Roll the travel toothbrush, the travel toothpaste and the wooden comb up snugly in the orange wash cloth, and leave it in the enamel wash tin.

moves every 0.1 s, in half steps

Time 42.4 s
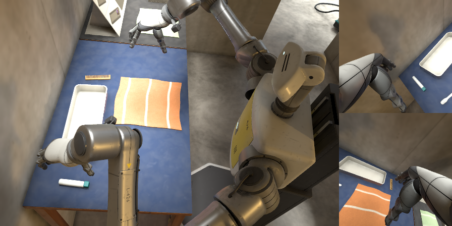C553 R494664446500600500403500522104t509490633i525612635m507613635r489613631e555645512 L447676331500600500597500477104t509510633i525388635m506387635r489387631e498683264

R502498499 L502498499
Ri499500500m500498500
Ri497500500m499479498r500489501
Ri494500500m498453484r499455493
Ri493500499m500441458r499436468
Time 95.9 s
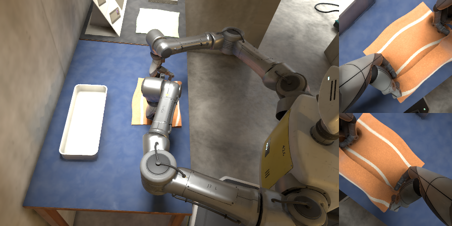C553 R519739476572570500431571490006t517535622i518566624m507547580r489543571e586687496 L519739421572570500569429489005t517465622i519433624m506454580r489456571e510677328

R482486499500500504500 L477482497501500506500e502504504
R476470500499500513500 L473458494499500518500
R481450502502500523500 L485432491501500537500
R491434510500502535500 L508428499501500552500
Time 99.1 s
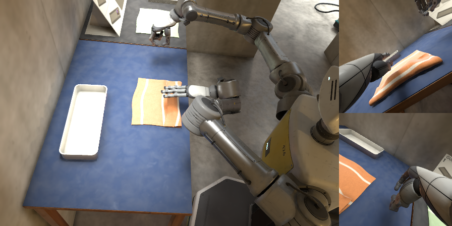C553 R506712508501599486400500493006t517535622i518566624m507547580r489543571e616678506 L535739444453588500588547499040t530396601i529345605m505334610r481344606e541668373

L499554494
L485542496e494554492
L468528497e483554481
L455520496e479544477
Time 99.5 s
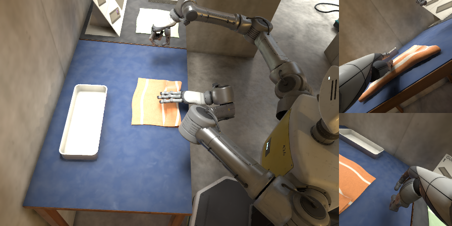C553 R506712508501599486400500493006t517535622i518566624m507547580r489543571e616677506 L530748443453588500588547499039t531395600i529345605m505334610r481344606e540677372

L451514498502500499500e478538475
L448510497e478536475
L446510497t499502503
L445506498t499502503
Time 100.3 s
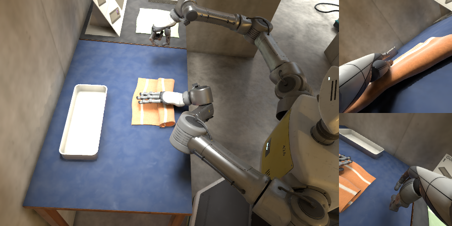C553 R506712508501599486400500493006t517535622i518566624m507547580r489543571e616678506 L507750443454589500589546500041t530396602i529345605m505334610r481344606e533681364

L479458498
L512444497t500499499
L541446495
L571462497e514484518
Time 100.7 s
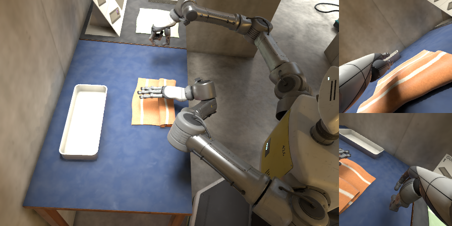C553 R506712508501599486400500493006t517535622i518566624m507547580r489543571e616678506 L511740443454589501589546500040t530396602i529345605m505334610r481344606e530676363

L587480499t500499499e528492529
L578492498
L557494496
L531498495
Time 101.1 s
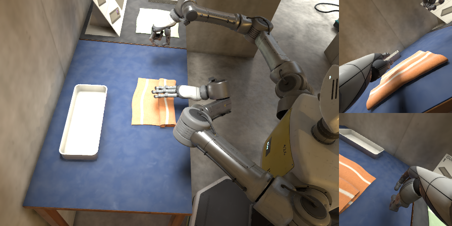C553 R506712508501599486400500493006t517535622i518566624m507547580r489543571e616677506 L526738443454589501589546500040t530395601i529345605m505334610r481344606e535675367

hold
hold
hold
L508518488
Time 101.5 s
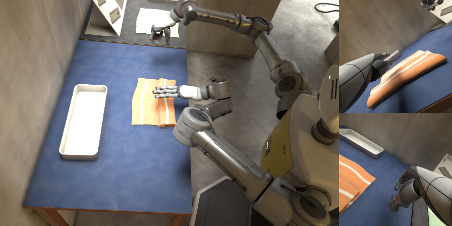C553 R506712508501599486400500493006t517535622i518566624m507547580r489543571e616677506 L526738443454589501589546500040t530395601i529345605m505334610r481344606e535675368

L513538479
L510548483
L499544492
L479530496
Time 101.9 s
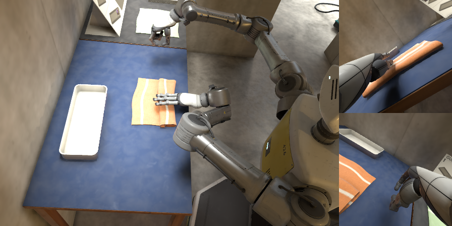C553 R506712508501599486400500493006t517535622i518566624m507547580r489543571e616677506 L526748440454589501589546500040t530395601i529345605m505334610r481344606e535681367

L460512498
L449504499e484516483
L446500497e483518481
L445502498e485504485
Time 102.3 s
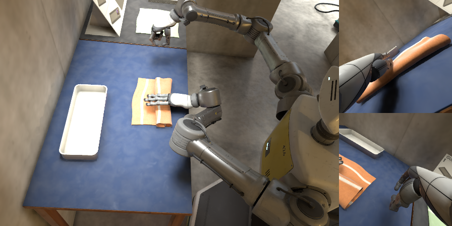C553 R506712508501599486400500493006t517535622i518566624m507547580r489543571e616678506 L515749440454589501589546500037t531393598i529345605m505334610r481344606e532684363

L446502497t499503504e488502488
L446502497t499504504e487516482
L447502499t499504504e489524481
L445502498t499505505
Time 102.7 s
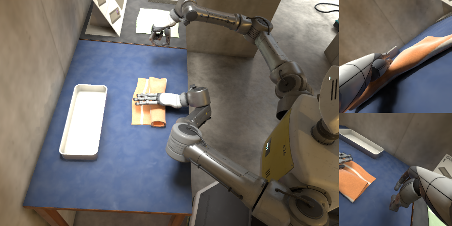C553 R506712508501599486400500493006t517535622i518566624m507547580r489543571e616677506 L504750440454589500589546500040t530396601i529345605m505334610r481344606e529686359

L445502498t500502502
L446502497t500502502
L447504499
L445504498e498498501
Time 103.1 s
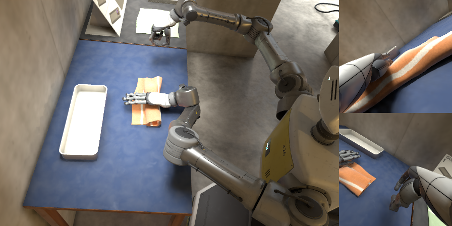C553 R506712508501599486400500493006t517535622i518566624m507547580r489543571e616677506 L492751440454589501589546500041t530397602i529345605m505334610r481344606e527687357

L449498499e499486503
L467472499t500502501e496474502
L490450498t500502501e493466499
L523442497t500501500
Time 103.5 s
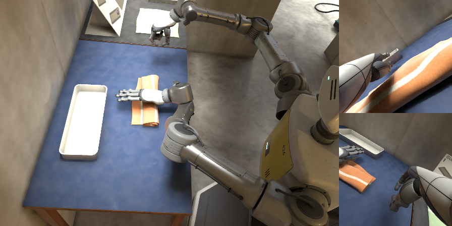C553 R506712508501599486400500493006t517535622i518566624m507547580r489543571e616677506 L486744440454589501589546500043t530398603i529345605m505334610r481344606e525681356

L553450496t501497497
L580466497
L592484496t501497498e515494520
L580494497
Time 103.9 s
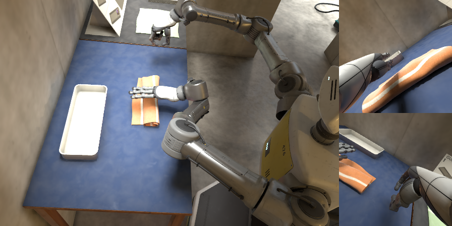C553 R506712508501599486400500493006t517535622i518566624m507547580r489543571e616677506 L502739440454589502589546500040t530395601i529345605m505334610r481344606e526677357

L556494499
L531496497
hold
hold
hold
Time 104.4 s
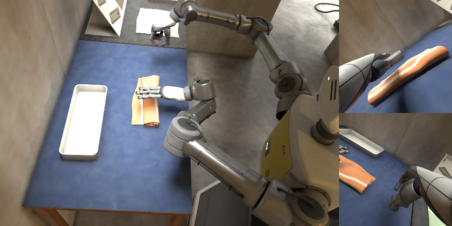C553 R506712508501599486400500493006t517535622i518566624m507547580r489543571e616677506 L508738440454589501589546500039t530395601i529345605m505334610r481344606e527677359

L510518498
L517538495
L513546494
L501542497e512526508
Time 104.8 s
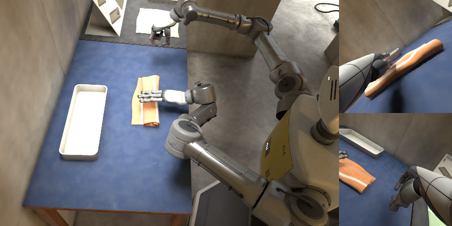C553 R506712508501599486400500493006t517535622i518566624m507547580r489543571e616677506 L510745440454589501589546500039t530395601i529345605m505334610r481344606e529682360

L482528499e506512504
L464514498e498504495
L453504497
L451500498t500501501e492516486
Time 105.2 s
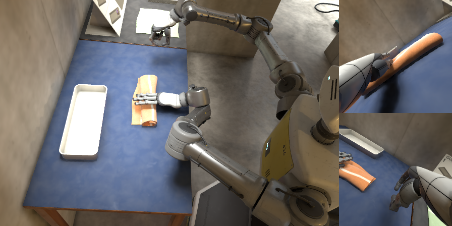C553 R506712508501599486400500493006t517535622i518566624m507547580r489543571e616677506 L503749440454589501589546500038t531394599i529345605m505334610r481344606e528684359

L449502499e493524488
L448504497t499503504e493518490
L448502497t499504505
L449502499t499505506
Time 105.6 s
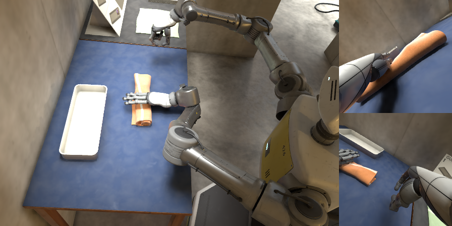C553 R506712508501599486400500493006t517535622i518566624m507547580r489543571e616678506 L492750440453589501589547500037t531393598i529345605m505334610r481344606e526686356

L449504499t499504504
L449504499t499506506
L449502499
L451500498t498506507e502500505
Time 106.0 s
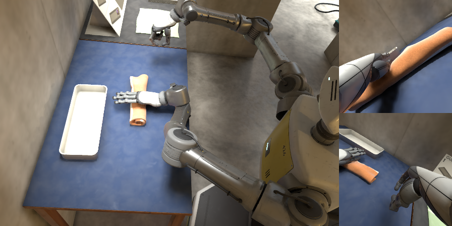C553 R506712508501599486400500493006t517535622i518566624m507547580r489543571e616678506 L481750440453589501589547500038t531394599i529345605m505334610r481344606e526687355

L468482497t498506507
L486458498
L497450497t499504505
L503456497t500499500
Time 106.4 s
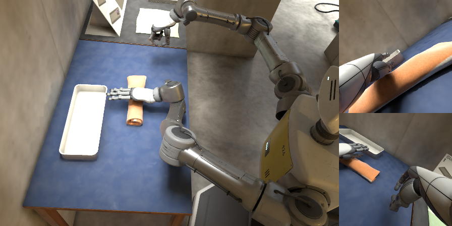C553 R506712508501599486400500493006t517535622i518566624m507547580r489543571e616677506 L476743440454589501589546500044t529400606i529345605m505334610r481344606e524682354

L503472497t501496496
hold
hold
hold
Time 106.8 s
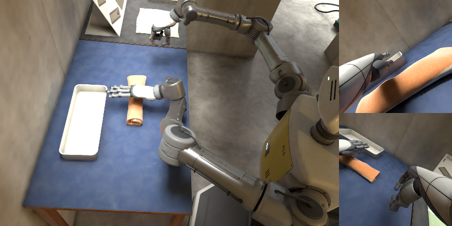C553 R506712508501599486400500493006t517535622i518566624m507547580r489543571e616677506 L476740440454589501589546500040t530396602i529345605m505334610r481344606e523680353

L514486498t500499499
R499498494 L526470495e498482501
R489500474 L529456487503502492500e485464487
R474502450498500501500 L523448479506504480500
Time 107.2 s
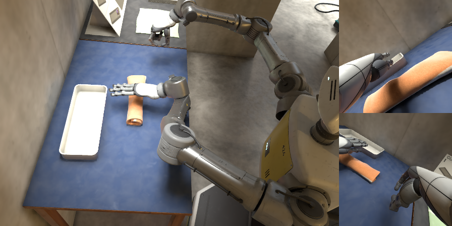C553 R505713507501599486400500493006t517535622i518566624m507547580r489543571e615678506 L480735439455590502590545500040t530395601i529345605m505334610r481344606e521676352

R457504427496500500500 L513444470511506471500
R449506413496500500500 L504446463511508467500
R447508410496500500500 L496450462512508464500
R447506410496500502500 L495452465512508464500
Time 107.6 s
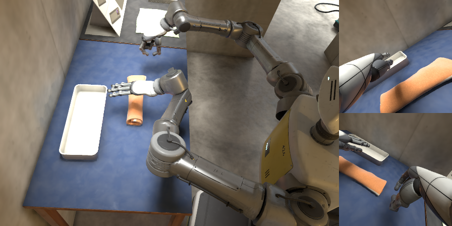C553 R494714489502598483400501493006t517535622i518566624m507547580r489543571e605683504 L482724433477597512597523498039t530395601i529345605m505334610r481344606e513669337

R449506413496500502500 L496458467512508468500
R454506420496500500500 L496464471510508474500
R465504435e464514483 L497472477508506479500e489486465
R475502454498500501500e467512484 L498480486504504485500
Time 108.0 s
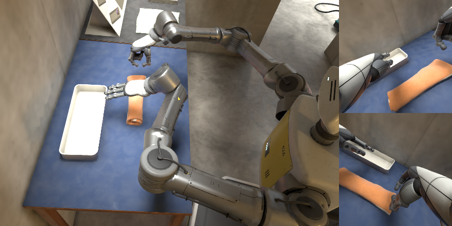C553 R484716473502598480400501493006t517535622i518566624m507547580r489543571e594687499 L482717428498598520600503493039t530395601i529345605m505334610r481344606e508666326

R489498476 L501488493
L503494497502500499500
hold
R501498497 L501498497
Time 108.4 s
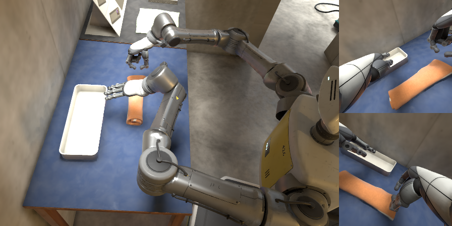C553 R483716470502598480400500493006t517535622i518566624m507547580r489543571e592688498 L482716427501598521600501492039t530395601i529345605m505334610r481344606e508665324

Li500499498
Lt498510510i500504505m500503503
Lt491540529i498517516m500513511r501506506
Lt484577536i497529523m501534521r504520517
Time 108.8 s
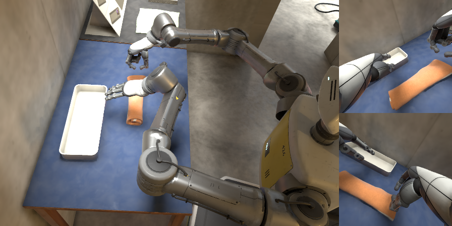C553 R482716470502598480400500493006t517535622i518566624m507547580r489543571e591688498 L482716427501598521600501492051t525416620i528355615m505342618r482347609e508665324

Lt482599523i497531522m501539520r506527520
Li498527515m501537513r506526516
Lt493543497m501522505r504525511
Lt497519496
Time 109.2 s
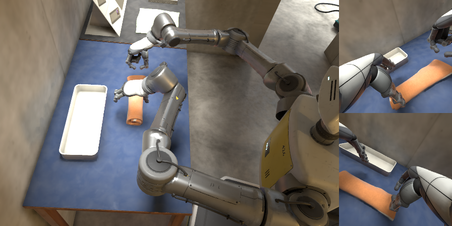C553 R482716470502598480400500493006t517535622i518566624m507547580r489543571e591688498 L482716427501598521600501492101t510504635i525386634m507385635r488381630e508665324

hold
hold
Rt499497504i499505505m499500505r500500501 Lr500501500
Rt497485510i499519511m499502521r500498514
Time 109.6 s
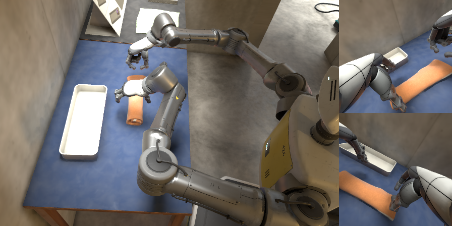C553 R482716470502598480400500493009t517533624i518570627m507547582r489543572e591688498 L482716427501598521600501492104t509510633i525387635m507387635r489387632e508665324

Rt494468513i502534512m497523545r498511542
Rt493462508i504537506m499557549r498542557
Rt495469501i506526500m500556533r498568544
Ri506512498m502538510r500559519
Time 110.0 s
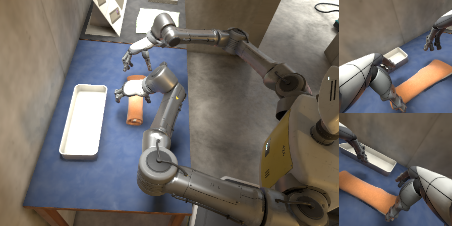C553 R482716470502598480400500493095t509494634i522610635m505600636r487593633e591688498 L482716427501598521600501492104t509510633i525387635m507387635r489387632e508665324

Rm502519500r502528502
Rr501511498
hold
R500506496t501504501i500500499m500497500r500499499 L502506499500498500500t501496501i500503501m500503500r500503500
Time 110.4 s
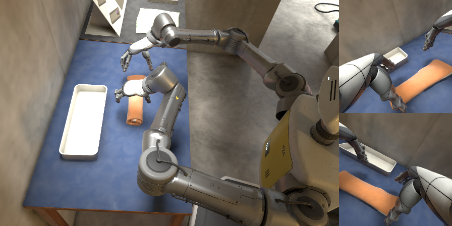C553 R482716470502598480400500493104t509490633i525610636m507612635r488612631e591688498 L482716427501598521600501493104t509510633i525387635m507387635r489387632e508665324

R499524487500498500500t500503501m500499500 L503526503500496500500i500502501m500501500r500505500
R496542482500494500500t500509502i500499500m500497500 L503546507500494500500t500491502i500504501m500502500
R496552480500492500500t500502500i500503499m500498500 L503556507500492500500t500499500i500501500m500502500r500501500
R496556480501494502500i500504499m500499500 L505556507500494500500m499500500r500501500
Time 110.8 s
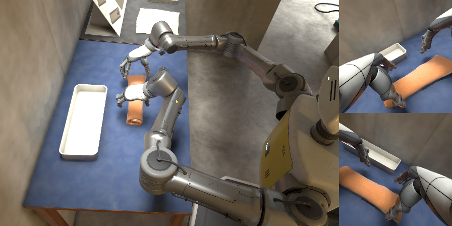C553 R481726467503598480401501489094t510497635i525605637m507608635r488608631e591693497 L483726429500598521600500497095t510504634i525395637m507390635r489391632e509671327

R498550486501496502500t499505501i500502500m500497501 L503550503500496500500t500494501i500499500m500502500
R500544489t500498499i500504498m500499500 L503544501t500501500i500495499m500502500e506526513
R501540493t500499500i500502499 L502538499t500501500i500496499m501500500e504520505
R501534497500500500500t500506500i500500501m500498500 L501536497t499495500i500499500m500502500
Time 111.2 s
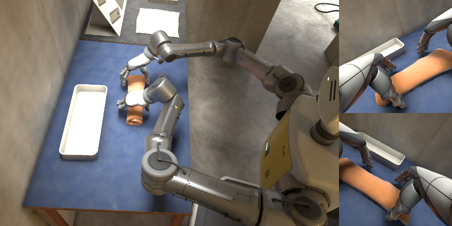C553 R481736465503598480401500488096t510496634i525609635m507607635r488608631e591698495 L483736430500598521600500498097t510504635i525392636m507390635r489392631e510677329

R502530499t500498499i500499500m500501500 L501530497t500484501i500506501m500504500
R502524499t500498499i500498500 L502522499t500480501i500509502m500506500
R503512497i500499499 L504512498t499508499i500496499m499500500
Ri500503498 Lt498514498i500496498m500499500
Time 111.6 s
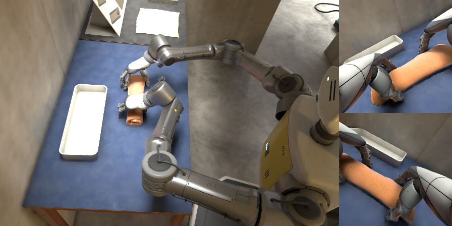C553 R481741465503598480401500488094t510495634i524603637m507608635r488608631e591701495 L483741430500598521600500498084t511495636i525395637m506394635r489392631e510680329

Lt498516498i500495498m500497500
hold
Rt500502500i501508498m500498500r500498500 Lt500501500m500501500r500501500
Rt501506500i501505498m500495500r500494500 Lt501496500i500503500m500505500r500504500
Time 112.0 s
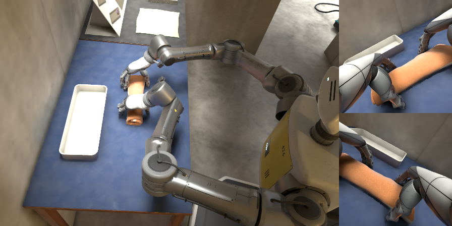C553 R481741465503598480401500488094t510496634i525606637m507607635r488607631e591701495 L483741430500598521600500498096t509505634i525393636m507393635r489392631e510680329

Rt501509500i501500498m500492500r500491500 Lt501492500i500507500m500509500r500508500
Rt502510500i500493499m500490500r500489500 Lt502490500i500510500m500511500r500510500
Rt502510500i500491499m500489500r500489500 Lt502491500i500510500m500511500r500511500
Rt502511500i500490500m500489500r500489500 Lt502491500i500510500m500511500r500511500
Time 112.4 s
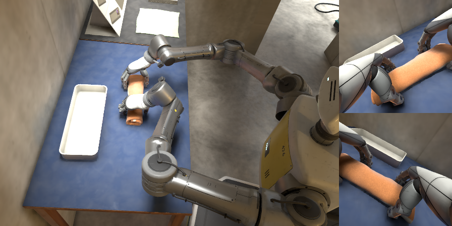C553 R481741465503598480401500488073t512508634i525599635m506595635r489594631e591701495 L483741430500598521600500498072t511494634i524404636m506406635r489405631e510680329

Rt502511500i500490500m500489500r500489500 Lt502490500i500511500m500511500r500511500
Rt502511500i500489500m500489500r500489500 Lt502491500i500511500m500511500r500511500
Rt502510501i500489500m500489500r500489500 Lt502491500i500511500m500511500r500511500
Rt501509501i500489500m500488500r500489500 Lt502491500i500511500m500511500r500511500
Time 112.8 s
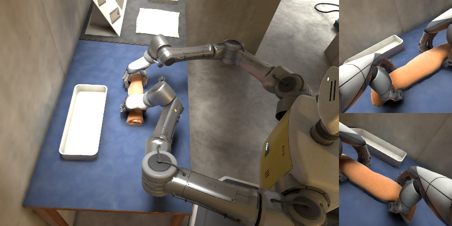C553 R481741465503598480401500488047t514520634i525586635m506581635r489580631e591701495 L483741430500598521600500498048t513483634i525417636m506420636r489418632e510680329

Rt501509500i500489500m500488500r500490500 Lt502490500i500511500m500511500r500511500
Rt501509500i500489500m500495500r500496500 Lt502490500i500506500m500505500r500505500
Rt501504500i500495500m500496500r500497500 Lt501491500i500506500m500504500r500505500
Rt501503500i500495500r500498500 Lt500498499i500504499m500502499r500505500
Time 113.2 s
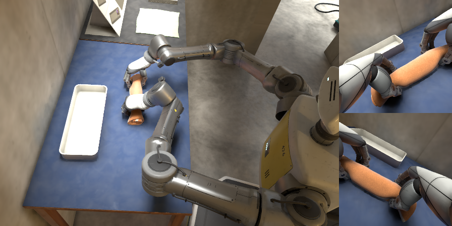C553 R481741465503598480401500488031t515528635i525576636m506573635r489573631e591701495 L483741430500598521600500498031t515473635i525425636m506428636r489427632e510680329

Ri500498500r500496500 Lt500494498i500508498m500505499r500508500
Rt501507498i500495499m500497499r500495500 Lt500492498i500509498m500506499r500508500
Rt501510498i499494499m500496499r500495500 Lt500492499
Rt501509498 Lt500493499
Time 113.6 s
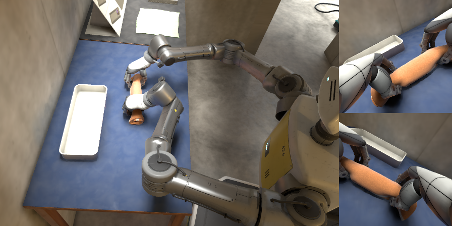C553 R481741465503598480401500488022t516533633i525572635m506570635r489568631e591701495 L483741430500598521600500499023t515470633i525429635m506433635r489435632e510680329

Rt500506499 Lt500494499i499506499
Rt500505499i500496499m500498500r500498500 Lt500494499i499507499m500502500r500501500
Rt500503499 Lt500494499
Rt500502500i500497500r500498500 Lt500496500r500502500
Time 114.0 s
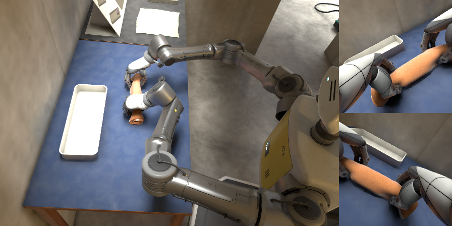C553 R481741465503598480401500488019t516535633i525571635m507569635r489566631e591701495 L483741430500598521600500499022t515470634i525429636m507434635r489436632e510680329

Rt499500500i500498500 Lt500497500i499506499r500502500
Ri500499500m500499500 Lr500502500
Rr500498500 Lt500497500i500505499r500502500
Rt499500500
Lt500498500
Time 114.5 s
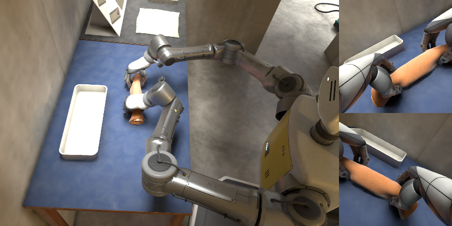C553 R481741465503598480401500488021t516533634i525571635m507569635r489565632e591701495 L483741430500598521600500499023t515472634i525430636m507434635r489438632e510680329

Lm500502500r500501499
hold
Rt500500501 Lr500501500
R501496497 L501496497
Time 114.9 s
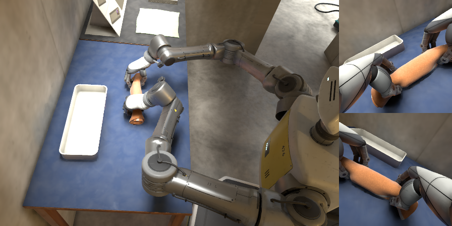C553 R481741465503598480401500488022t515532634i525571635m507569635r489565632e591701495 L483741430500598521600500499024t515472635i525430636m507435635r489439631e510680329

R501484497 L501484497
R502470499m500499500r500499500 L503470497
R502458499t500502499i500498500m500498500r500499500 L503460497
R503454497r500499500 L503454497r500501500
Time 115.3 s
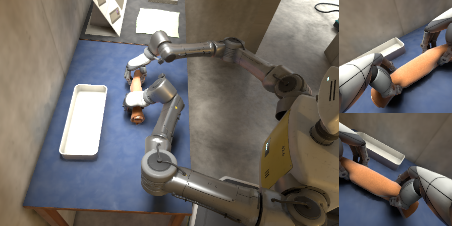C553 R481734465503598480401500488021t515531635i525571635m507567635r489564631e591699495 L483735430500598521600500499023t515472635i525430636m507435635r489439632e510678329

R501446497r500499500 L502446499e499468503
R501438497 L501440497e498460505
R501434497 L501436497e498462505
R503438497 L503436497e498466501
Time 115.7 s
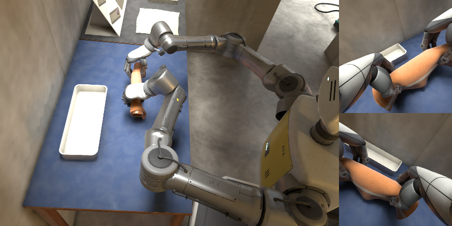C553 R481722465502598480401500488020t515532634i525570635m507567635r489563632e590693496 L483722430500598521600500499020t515471634i525433635m507436635r489440632e509670328

R501444497 L501442497i500502500
R501454497 L501456497
R501474497 L501474497m500501500
Lt500498500r500501500
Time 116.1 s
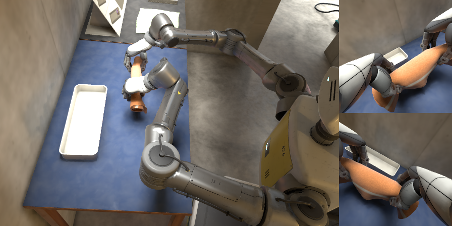C553 R481715465503598480401500488020t515532634i525570635m507567635r489563632e588689497 L483715430500598521600500498019t515471635i525434635m507436635r489440632e509665328

hold
Lt500497500m500501500
Li500502500r500501499
R491496491 L491498491m500502500r500502499
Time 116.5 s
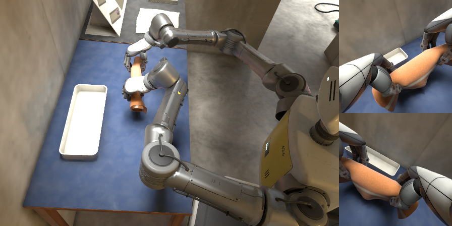C553 R481715465503598480401500488020t515532634i525570635m507567635r489563632e588689497 L483715430500598521600500498018t515470635i525435636m507437635r489441631e509665328

R473498479499500503500 L472498477501500502500t500497499
R453498464500500504500 L452500465502500504500t501496499i499503500
R439500455 L439500455500500504500r500502500
R432498451501500506500 L432500449500500504500e489502461
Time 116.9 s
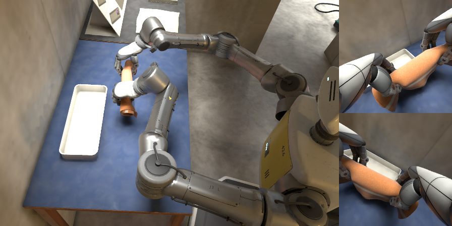C553 R469715457501598479401498487020t515532634i525570635m507567635r489563632e579690491 L471715422498598521600503498016t515469634i525436636m507438636r489443631e507666322

R432498449501502508500 L429500448501500506500i500502499m500501500e490498458
R432498449501502508500e435502452 L430500450501500506500
R429500448501502506500 L430498450501500506500
R429498448501502506500 L429496448501502506500
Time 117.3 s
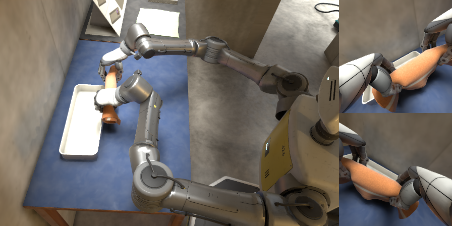C553 R454715447497598479401494488020t515532634i525570635m507567635r489563632e566690482 L456715412494598521600507498015t515469634i525436636m507438636r489443631e506665313

R431502448501500508500 L428502447501502506500
R429500448501500508500 L429500448501500506500
R430498450501502506500 L429500448501500506500
R432498451501502506500 L432498451501500506500
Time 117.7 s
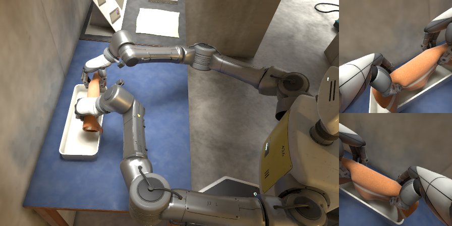C553 R438716436493597479401491489020t515532634i525570635m507567635r489563632e553689468 L439716401490597521599511497015t515469634i525436636m507438636r489443631e505667306

R438500453501502508500 L438498453501500506500
R448500462501502508500 L448498462e499502492
R460498469 L458498468500500504500
R476498480 L473496479
